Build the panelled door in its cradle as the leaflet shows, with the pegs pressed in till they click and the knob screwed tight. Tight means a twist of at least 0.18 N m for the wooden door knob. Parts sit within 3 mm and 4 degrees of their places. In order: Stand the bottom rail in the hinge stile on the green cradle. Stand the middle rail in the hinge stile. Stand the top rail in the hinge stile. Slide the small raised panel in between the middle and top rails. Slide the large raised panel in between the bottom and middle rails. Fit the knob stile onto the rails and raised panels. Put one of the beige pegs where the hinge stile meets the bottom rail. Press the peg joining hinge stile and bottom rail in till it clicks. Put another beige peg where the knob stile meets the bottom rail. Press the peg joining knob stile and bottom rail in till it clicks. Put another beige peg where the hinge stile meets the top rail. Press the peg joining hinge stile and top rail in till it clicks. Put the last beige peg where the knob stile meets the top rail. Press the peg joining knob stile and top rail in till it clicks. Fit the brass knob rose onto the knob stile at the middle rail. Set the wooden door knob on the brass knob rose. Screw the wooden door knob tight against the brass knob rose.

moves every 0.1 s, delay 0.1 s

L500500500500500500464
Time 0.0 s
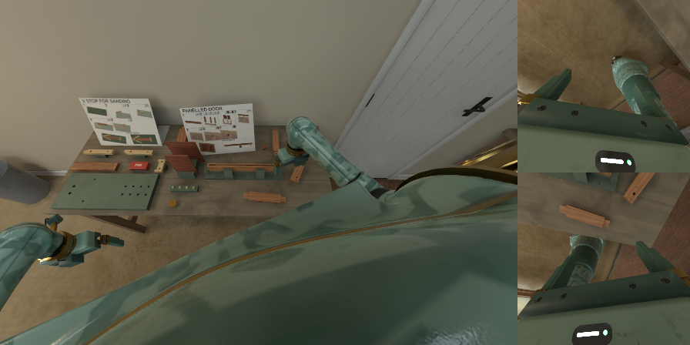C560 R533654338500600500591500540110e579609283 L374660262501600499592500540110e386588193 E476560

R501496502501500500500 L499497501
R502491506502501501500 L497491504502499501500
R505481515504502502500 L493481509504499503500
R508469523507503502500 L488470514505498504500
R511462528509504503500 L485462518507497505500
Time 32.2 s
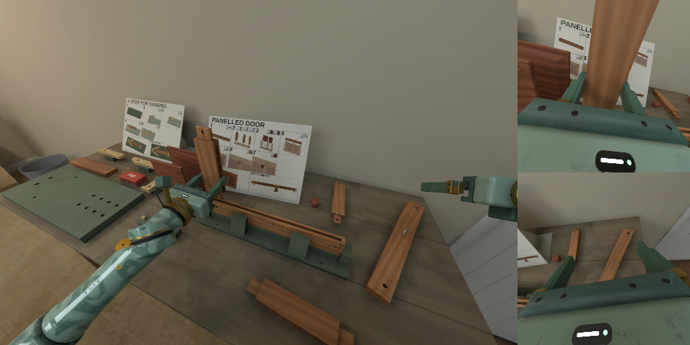C536 R612571324516562577598500479110e636570226 L468583353538499593593500462060e401609253 E500536

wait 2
L500500499
L500501499
L500502500
L500504500
L500505499
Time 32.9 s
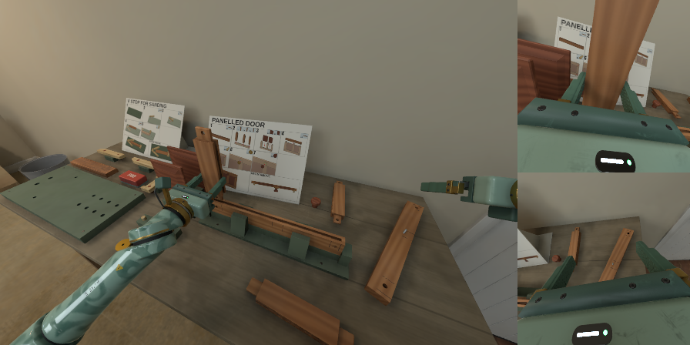C536 R612571324516562577598500479110e637570226 L468584353538499593593500462060e401609252 E500536

L500505499
L500504500
L500504500
L500505500
L500505499
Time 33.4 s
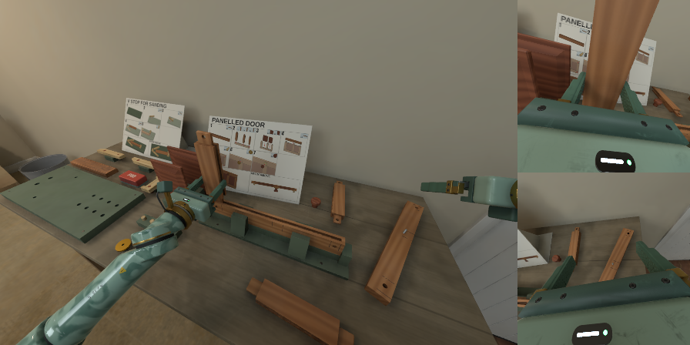C536 R612571324516562577598500479110e637570226 L468587353538499593593500462060e402610250 E500536

L500505499
L500505499
L500505500
L500504500
L500504499
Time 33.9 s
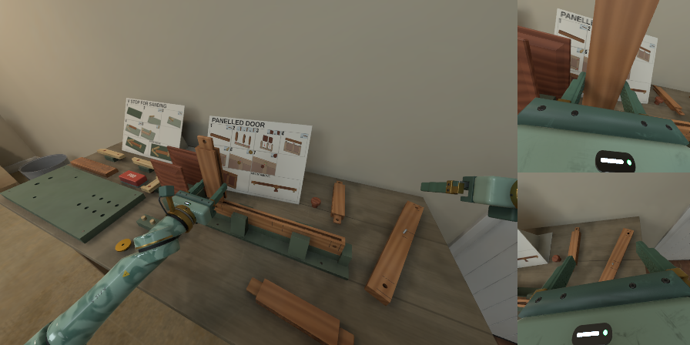C536 R612571324516562577598500479110e637570226 L468590353538499593593500462060e403612249 E500536

L500505499
L500505500
L500505500
L500504499
L500502499
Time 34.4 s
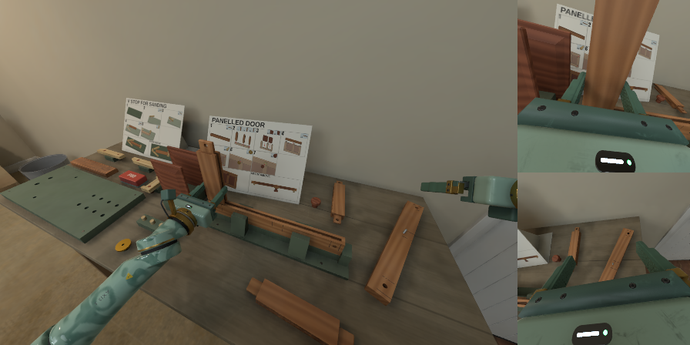C536 R612571324516562577598500479110e637570226 L468593353538500593593500462060e404612248 E500536

hold
hold
L500500500499500500522
hold
L500499499
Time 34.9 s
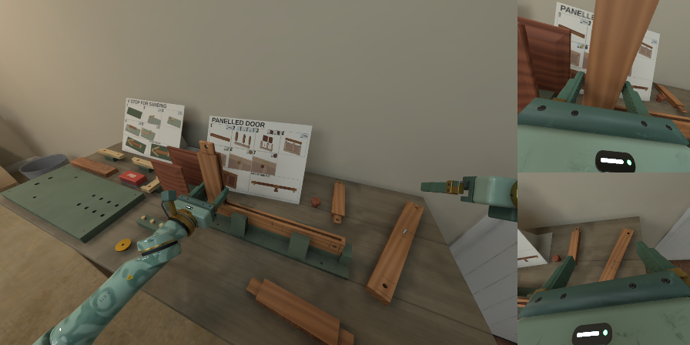C536 R612571324516562577598500479110e636570227 L468593353538500593593500462081e404613247 E500536

hold
L498499495
L496500490
L493500484
L491499479499501499496
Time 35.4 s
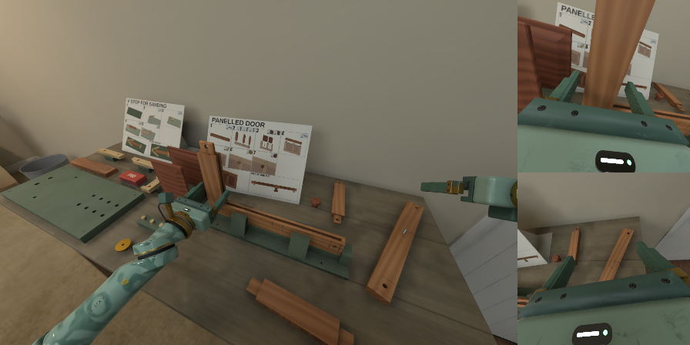C536 R612571324516562577598500479110e636570226 L467593350538500593593499462082e403613246 E500536

L493494478495503496500
L496489480490505492500
L501485484484507487500
L507484487478509484500
L511487488475510483500
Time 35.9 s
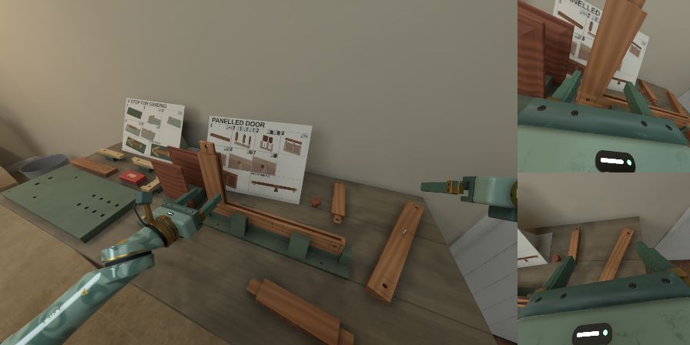C536 R612571324516562577598500479110e637570227 L466588339548513587586474456078e390604244 E500536

L514491487475509484500
L517496484473507485500
L519500481471506485500
L522506479470505486500
L523509477469505487500
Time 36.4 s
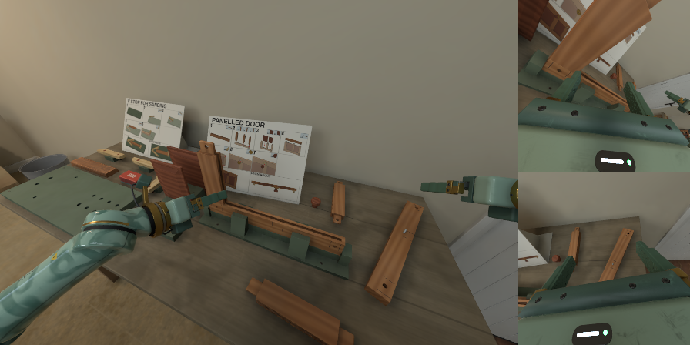C536 R612571324516562577598500479110e636570227 L474586332563534569569435468078e385596252 E500536

L524512476470503489500
L524515475470502491500
L526517474469501492500
L527519472468500493500
L528522470466499495500
